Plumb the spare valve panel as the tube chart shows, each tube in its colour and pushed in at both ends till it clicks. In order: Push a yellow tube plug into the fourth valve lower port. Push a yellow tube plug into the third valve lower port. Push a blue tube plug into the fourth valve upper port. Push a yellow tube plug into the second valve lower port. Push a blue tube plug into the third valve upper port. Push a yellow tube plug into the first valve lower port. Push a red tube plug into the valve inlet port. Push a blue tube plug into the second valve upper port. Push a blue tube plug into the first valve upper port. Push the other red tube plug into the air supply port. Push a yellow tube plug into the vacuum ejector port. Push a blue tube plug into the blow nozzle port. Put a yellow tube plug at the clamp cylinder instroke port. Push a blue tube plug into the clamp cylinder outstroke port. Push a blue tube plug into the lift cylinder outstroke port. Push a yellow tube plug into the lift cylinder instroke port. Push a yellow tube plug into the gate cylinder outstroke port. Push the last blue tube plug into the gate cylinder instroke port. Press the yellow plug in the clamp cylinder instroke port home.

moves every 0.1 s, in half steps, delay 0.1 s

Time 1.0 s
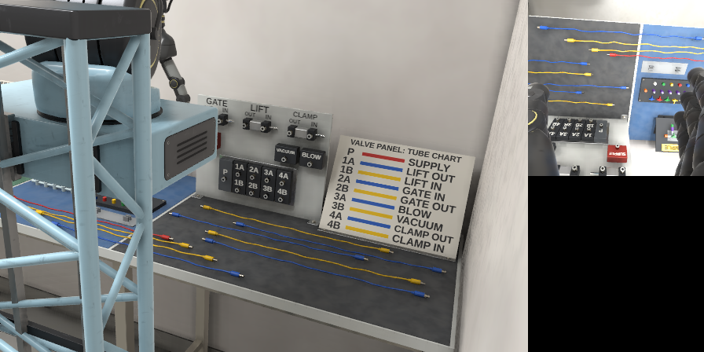C520 R434568561500600500406500535152t500408676i530590678m500590678r470590678e453410489

hold
Ri500503499r500503499
Ri500513494r500513494
Ri500520490r500520490
Ri500527483r500527483
Ri500521485r500521485
Ri500513489r500513489
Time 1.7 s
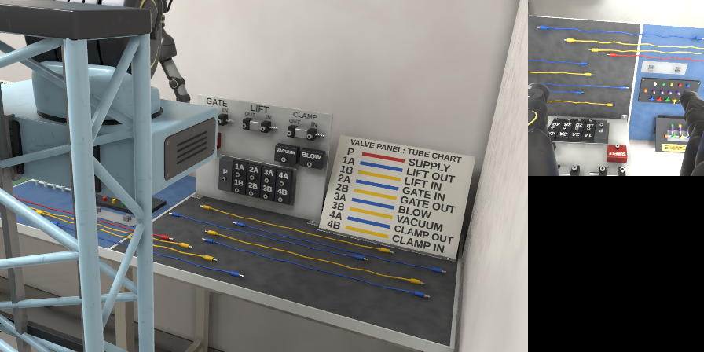C520 R434568561500600500406500535152t500407676i530615665m500590678r470615665e453410489

Ri500507494r500507494
hold
hold
R507512506504500499500t500504500m500497500
R518532519511500498500t500507500m500493500
R533558535517502498500t500510500m500490500
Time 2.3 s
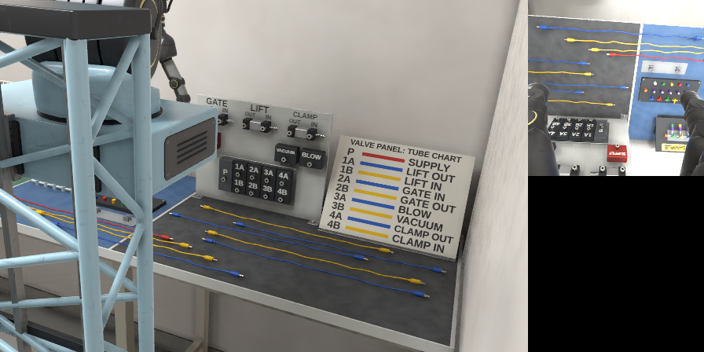C520 R435569562501600501406500535152t500408676i530625657m500589678r470625657e453411489

R546582548525502498500t500510499m500490499
R554598556530502495500t500509499m500490499
R558602557532504495500t500508500m500490500
R556600559534504496500t500507500m500490500
R556600557534504494500t500506500m500489500
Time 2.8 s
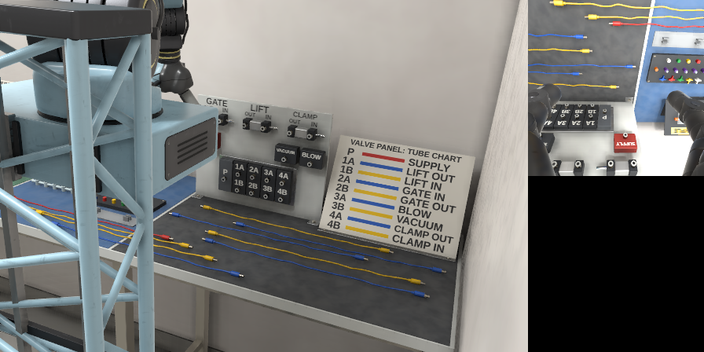C520 R446589574503598520407496537126t500423676i530625657m500573678r470625657e451421502

R550586549530502495500t500507500m500489500
R536562538524502495500t500507500m500489500
R523534522515502496500t500508499m500489500
R511514507t500509499m500489500
Rt500509500m500489498
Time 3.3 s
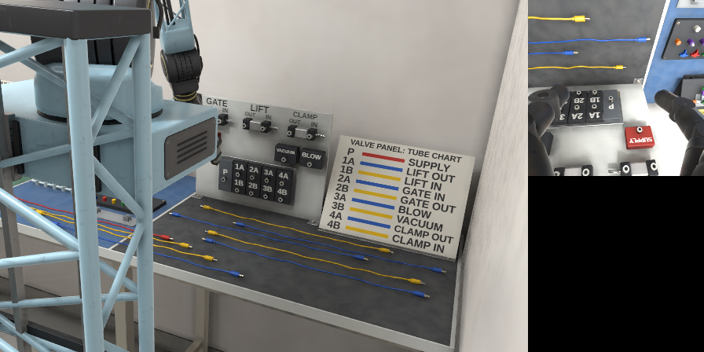C520 R457608585507592539408490538100t500433676i530625657m500556678r470625657e439437517

Rt500509500m500489492
R502500500t500509500m500489487
Rt500509500m500490485
Rt500509499m500490490
Rt500510494m500490495
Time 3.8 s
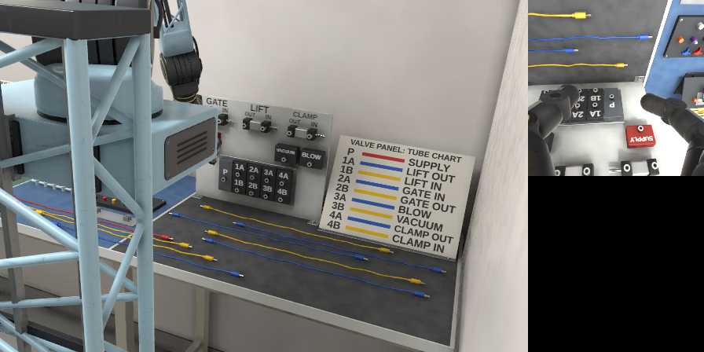C520 R457608586507591541408491538068t500445676i530625657m500537665r470625657e436438517

Rt500511489m500490499
Rt500511485m500489500
Rt500510487m500495500
Rt500510492m500496500
Rt500508497
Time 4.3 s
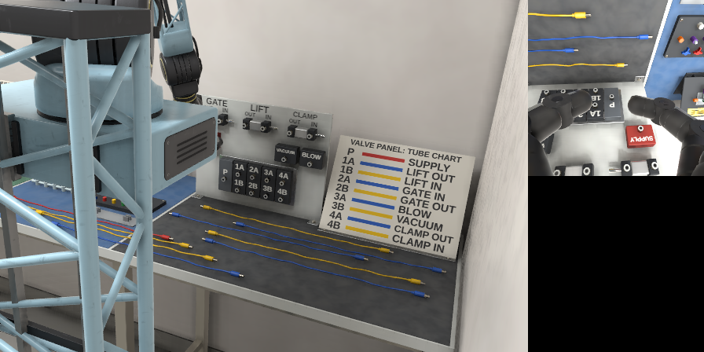C520 R457608586508591541408491538036t500463661i530625657m500522660r470625657e436438517

Rt500506500
Rt500505501
R501506502t500506501
R502526511501500502500t500505500
R503554523t500505500
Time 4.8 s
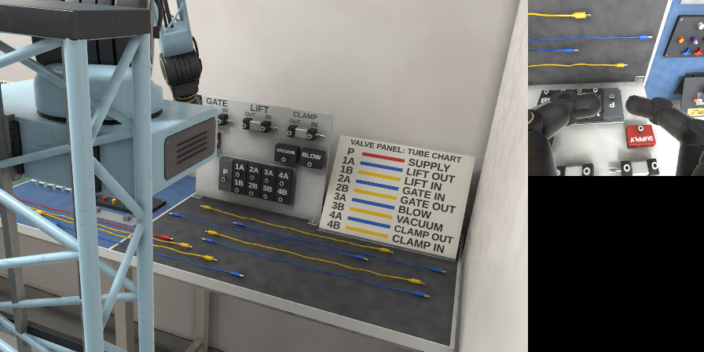C520 R457608586508591541408491538025t500473658i530625657m500521660r470625657e436438517

R508586537501502502500t500502499i500498502m500495498r500498502
R507608547501502502500t500501500i500500501m500499500r500500501
R510618552503500505500t500501499m500498499
R513614557503500505500t500501500m500502501
R520606562
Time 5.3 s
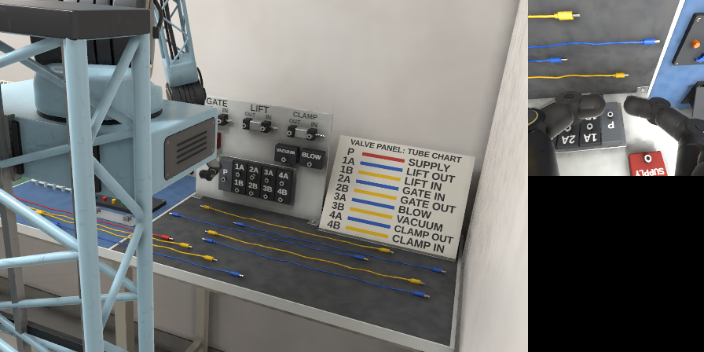C520 R458630595506591541408488538019t500477658i530625657m500519660r470625657e439458530

R520594562503502503500i500501499r500501499
R518572554m500501500
R515548539503500503500
R509520521
R505506505
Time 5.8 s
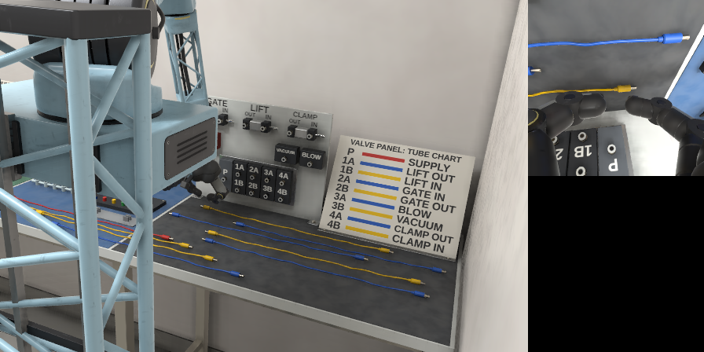C520 R462652609504591542409486539020t500477658i530623658m500520660r470623658e447481539

hold
hold
R505510522t500502500m500498500
R512522544t500505500m500495500
R516534562
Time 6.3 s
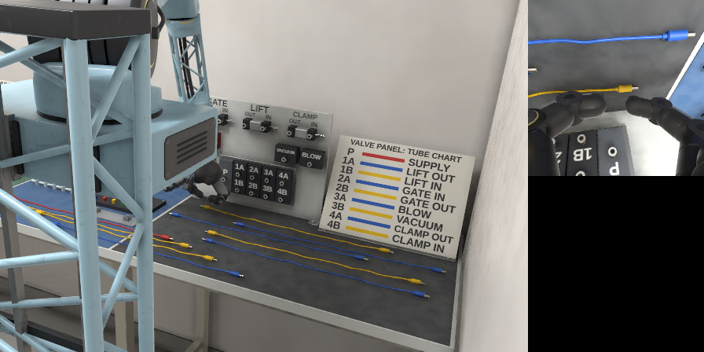C520 R463653611504590543409485539019t500478658i530623658m500520660r470623658e449483540

R519536566t500504500m500495500
R517536566t500503500
R517536558t500500499i500501499m500497498r500501499
R510536535t500505497i500498501m500491495r500498501
R503534511t500502500i500502498m500499500r500502498
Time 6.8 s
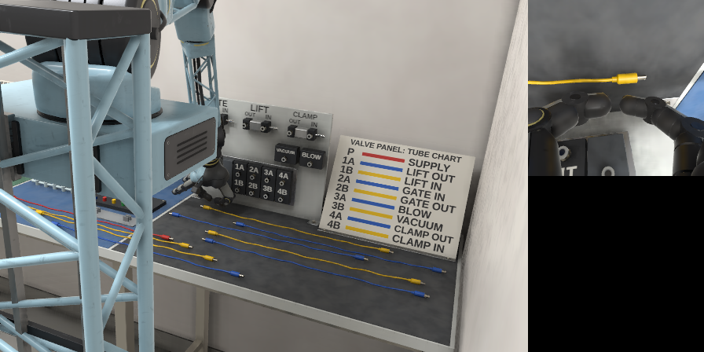C520 R467662627504590543409485539008t500483658i530623659m500514660r470623659e459498542

R492524484t500502499i500502498m500497499r500502498
R484512465t500500502i500503497m500504503r500503497
R477504451t500500501i500505496r500505496
R476504445
R475504442i500505496r500505496
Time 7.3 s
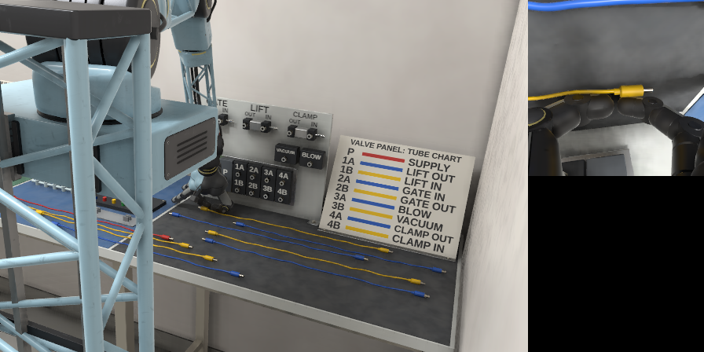C520 R465667623503590543409485538003t500485657i530620661m500512660r470620661e455501543

R477502441t500498502i500504496r500504496
R478494445i500502498r500502498
R480484454498498500500e479468495
R488466472498484500500e526458494
R499456487496466499500t500499500m500502500e574450491
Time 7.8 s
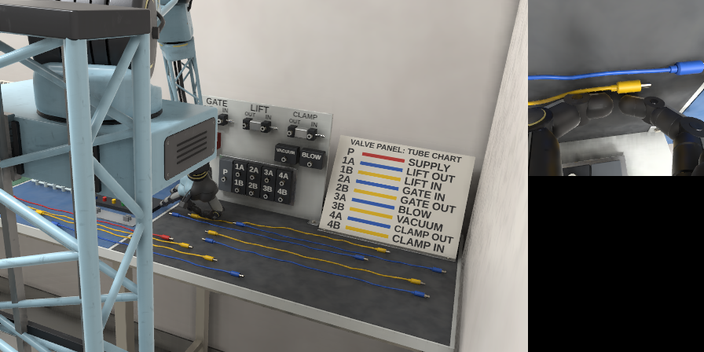C520 R460666610503590543409485538005t500484658i530625657m500513660r470625657e445495542

R505462495496456501500t500495499m500505500
R505476495494452501500t500494499m500507500
R503486497496454501500
R502488499496458499500t500497500
R502490499496462501500
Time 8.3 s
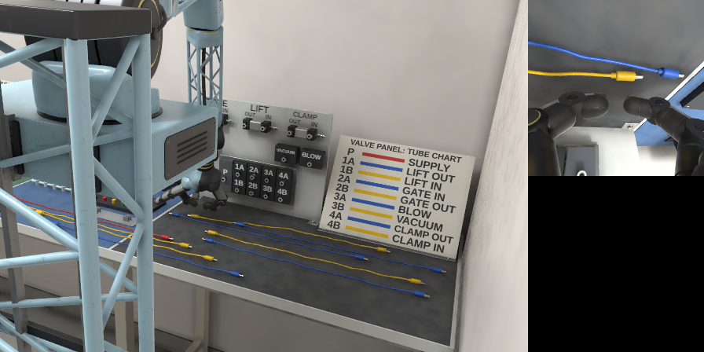C520 R459659608490592539401487505017t500479658i530625657m500519660r470625657e468487539

R502492499498464501500
R508492500498464501500
R505492497498462500500e638546455
R505490497498462500500e624552454
R501492496496456499500e617566450
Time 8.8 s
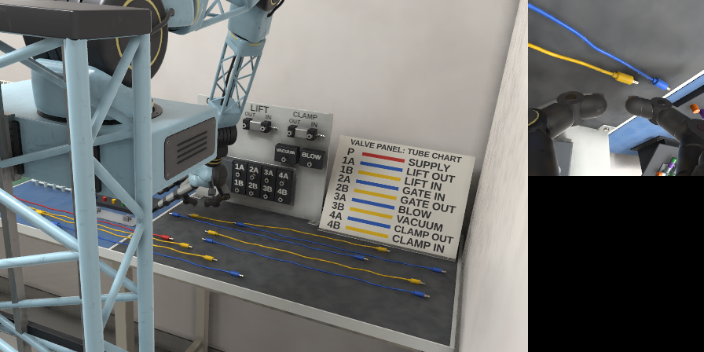C520 R459657607480593531405488473019t500478658i530625657m500520660r470625657e499493531

R503492497496446499500e614586447
R507490498497440497500e595584449
R505488495497438497500e567578461
R501490496497438497500e539564476
R501494496497438497500e515552489
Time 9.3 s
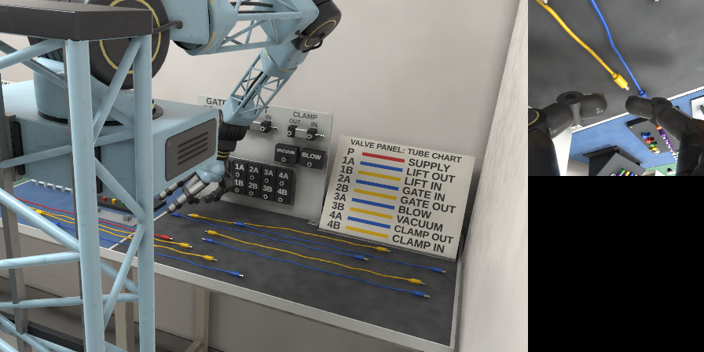C520 R460654606471594516427489432019t500478658i530625657m500520660r470625657e522510520

R501494496499438496500
R503492497499438494500
R501492496499446494500
R500494498499456496500
R500498498500472498500
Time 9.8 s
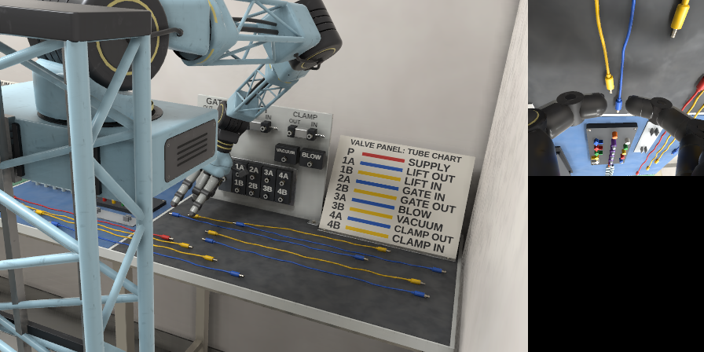C520 R460652604471596499472491405019t500478658i530625657m500520660r470625657e523519520

hold
hold
R500502500t500501500m500499500
R500518502498502500500t500504500m500496500e496520501
R499538504498506500500t500503500i500499501m500497499r500499501
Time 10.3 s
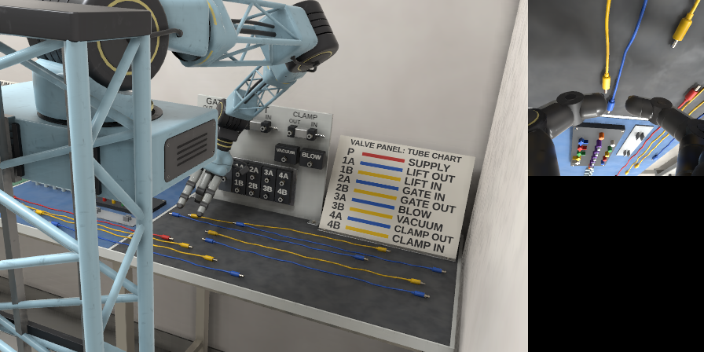C520 R460652604472596496484491402019t500478658i530625657m500520660r470625657e522520520

R499554506498508500500t500507497i500495504m500490495r500495504
R498560508500508498500t500502500i500499500m500498500r500499500
R499554504t500502499i500499501m500495498r500499501
R500544502t500506497i500495504m500489495r500495504
R500530500502502500500t500499501i500502499m500500501r500502499
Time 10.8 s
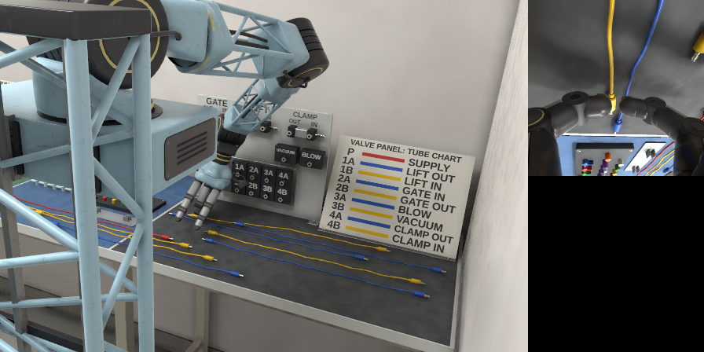C520 R460664605472596496479490403007t500483657i530623658m500514658r470623658e518530522

R498520500500502500500m500505504
R500510500
Ri500501499m500504502r500501499
Rt500496503
Rt500495504m500503501
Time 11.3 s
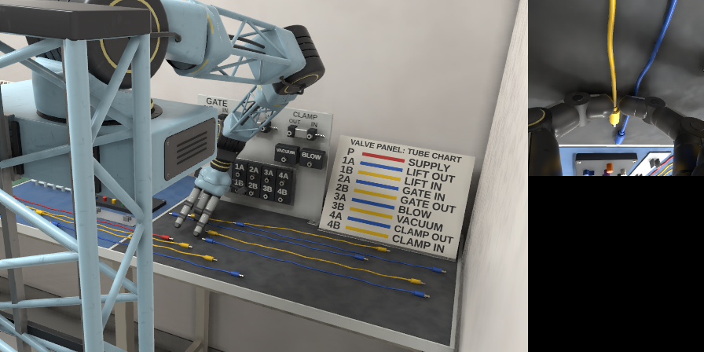C520 R460668606472596497478490403005t500486655i530624658m500513659r470624658e517533522

Rt500498504m500500501
R500504498t500502503m500496501
R500502498
R500504498t500503502m500495500
Rt500503501m500494500
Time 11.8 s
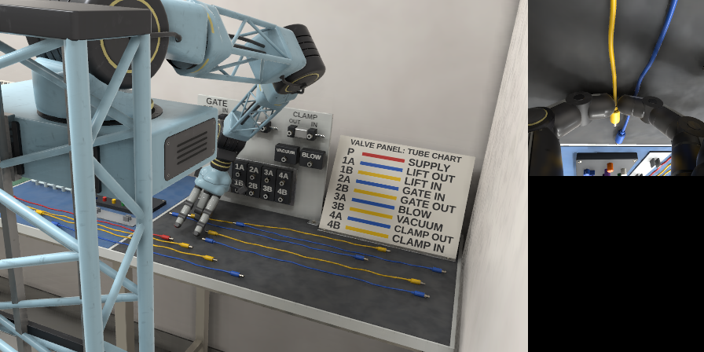C520 R460668606472596497478490403001t500487657i530623659m500511661r470623659e517532522

Rt500503501m500494500
Rt500501500m500494499
Rt500502499m500495497
Rt500508495i500498501m500486490r500499501
Rt500513492i500495504m500478484r500495504
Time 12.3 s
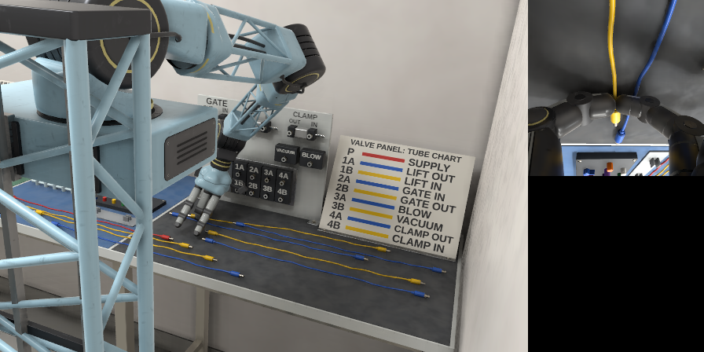C520 R460668606472596497478490403000t500487658i530623659m500509661r470623659e517532522

R499504498t500515491i500492506m500475482r500491507
R499498498i500494505m500476483r500492507
R499488498i500495503r500492506
R499474498i500496503r500492505
R499460496t500513491i500496503m500477484r500495504e516472494
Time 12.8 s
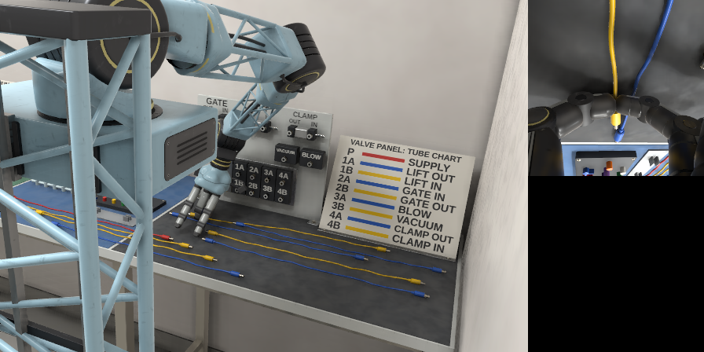C520 R460666606472596496478490403000t500488658i530610668m500508661r470611668e517532522

R498450491t500510494i500493504m500482488r500499501
R498446493t500507496i500496502m500487492r500501499
R499462496r500502499
R499484498i500496502m500487492
Ri500495503m500486491r500499501
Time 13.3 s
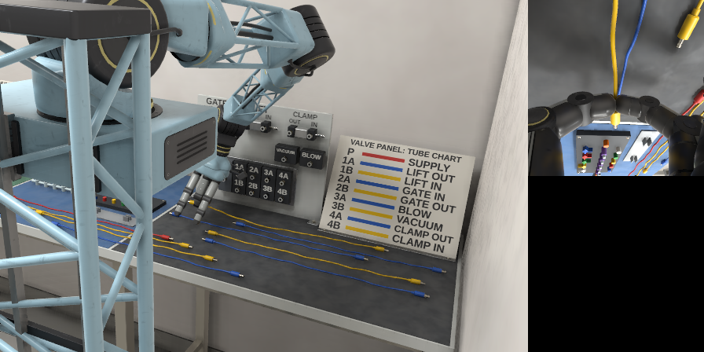C520 R459656604473596497478490403000t500488658i530605672m500508661r470607671e521523521

Ri500495503m500487492r500499500
Ri500497501r500501499
R498496500
R486478499500506500500i500498500
R473452493498514500500i500496501
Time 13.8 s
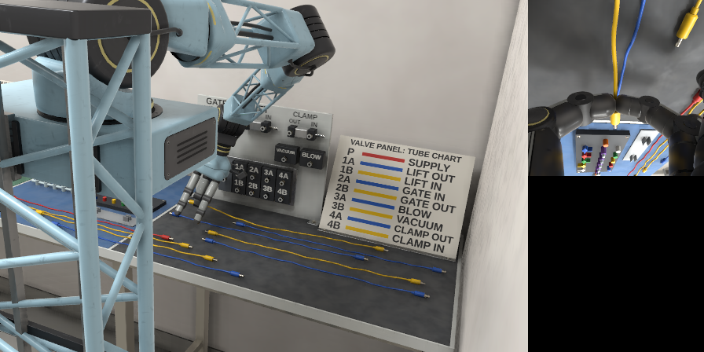C520 R459655604472596496478490403000t500488658i530599675m500508661r470603673e521523521

R463416476494524501500i500496502
R467394459492532500500t500509495m500485490e518394484
R487386437492536500500t500510494m500482488e535382465
R508394417491538502500t500511493m500480486e546378447
R531406405491536504500t500513492m500478485
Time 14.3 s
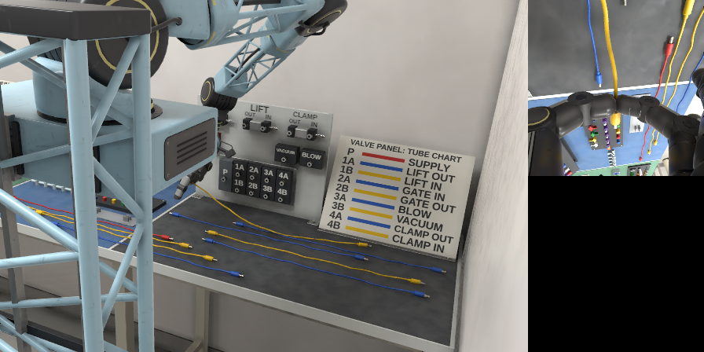C520 R452633595472596499454486412000t500488658i530595677m500508661r470603673e524501518

R546418396491534504500t500514491m500476483
R553424393491532504500t500515490m500475482
R555428394493530504500
R557430392493530504500
R559430393493530504500
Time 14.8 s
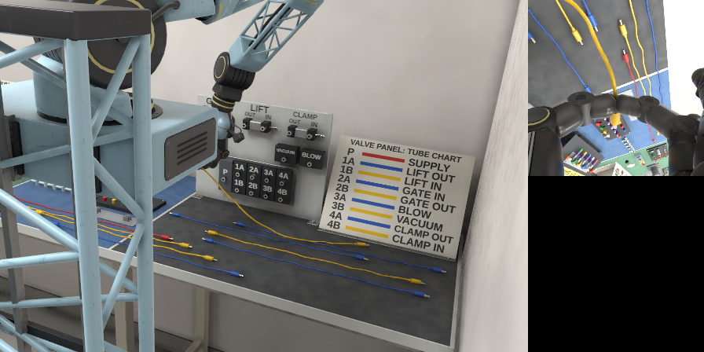C520 R464612569470595503431481431000t500488658i530594677m500508661r470603673e535472499

R559430393491530504500
R557430394491532504500
R560434397492534506500
R564444405492536506500e531442374
R575478438492544508500e532476403
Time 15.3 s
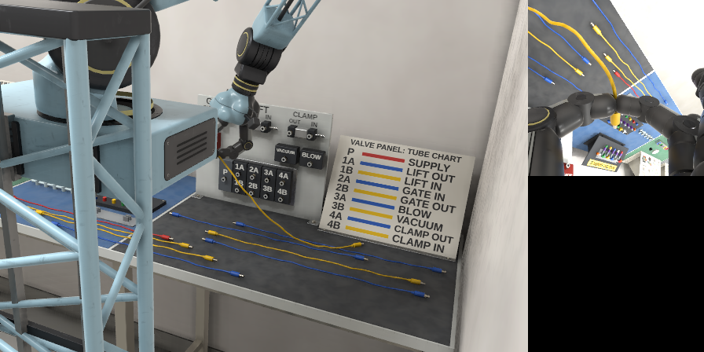C520 R478595542468595507415475455000t500488658i530594677m500508661r470603673e542448471

R579518480491552510500
R569562531493550511500
R553586569496542509500
R542596589496536507500
R537598593497532505500
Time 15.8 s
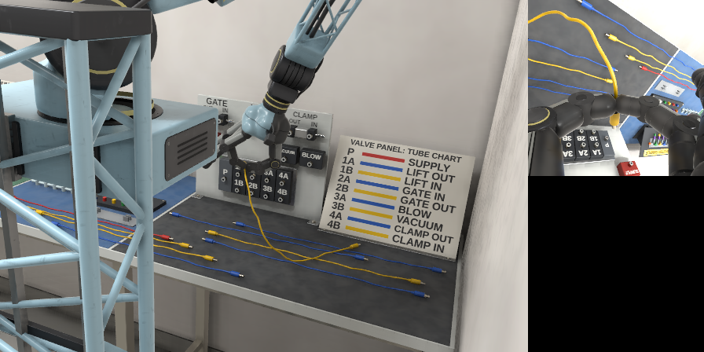C520 R494605546465592516406466493000t500489658i530594677m500508661r470603673e549452462

R535598593499532504500
R533598592501532504500
R535598593501532504500
R535598593501532502500
R537598593501530502500
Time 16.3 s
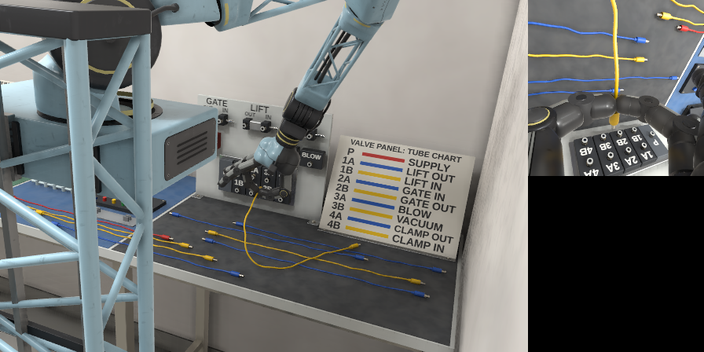C520 R503630569465591523410460520000t500489658i530594677m500508661r470603673e552477479

R535594593503530503500
R534580589503524503500
R533560582502516500500
R528538573502510499500
R523524559
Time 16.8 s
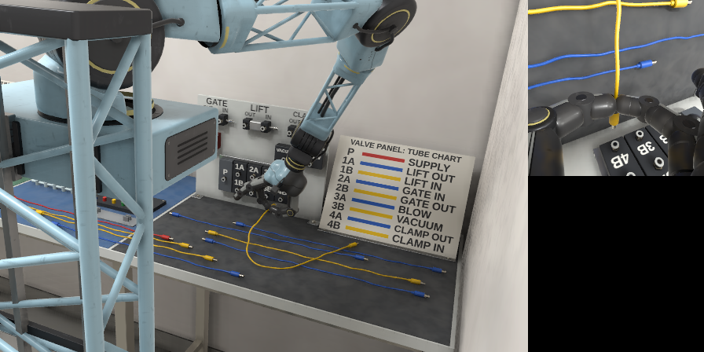C520 R512650591467590530417458537000t500489658i530594677m500508661r470603673e550502492

R516510537
Rt500514491m500476483
R501498504t500512492i500499500m500478485r500504497
Rt500509494i500497501m500483489r500503498
Rt500507496m500487492
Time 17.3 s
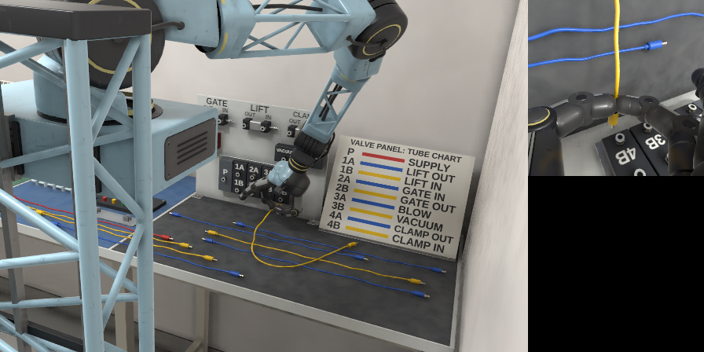C520 R514653597468590531418458538000t500489658i530593677m500508661r470602674e548508495

Ri500499500r500505497
Ri500501499
R499498504502498500500i500502499
R498494516504492499500r500504498
R501492523504490499500
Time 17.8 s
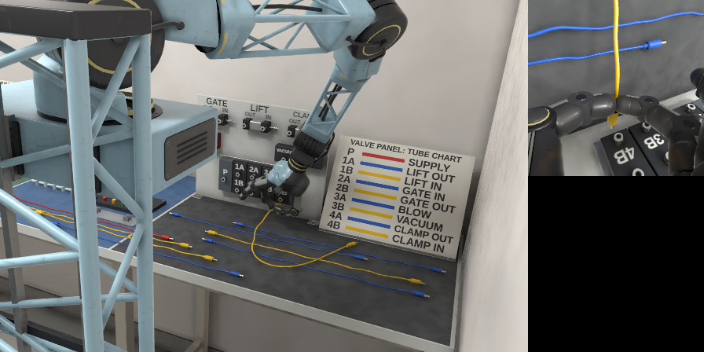C520 R514652598468589532417458536000t500488658i530593677m500508662r470605672e548508495

R503494523i500501500
R504500519r500499501
R503502515r500497502
R503502511r500498501
R504500509r500501499
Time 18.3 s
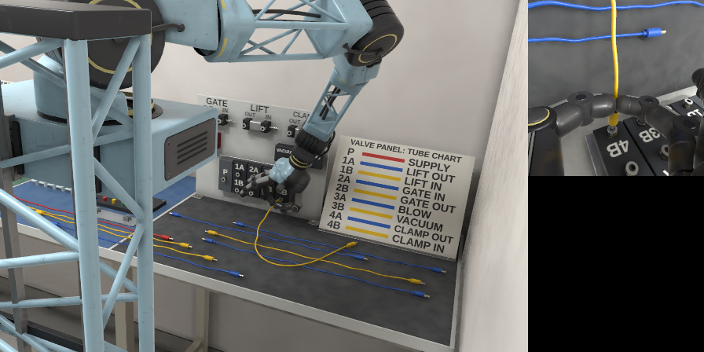C520 R515652603467589532416457533000t500488658i530594676m500508662r470605672e548511496

R502500507r500500499
R503500505r500498501
Rt500508495m500485491r500495502
R503498503t500510494m500483489r500494503
Rt500511493m500481487
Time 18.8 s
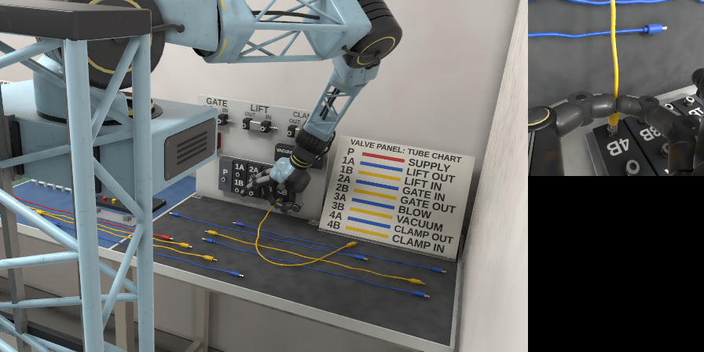C520 R515652604467589531416457533000t500488658i530594676m500508662r470602673e547512497

Rt500513492m500479485r500495502
Rt500514491m500477483
Rt500515490m500475481r500496501
Rr500498501
Rt500515490
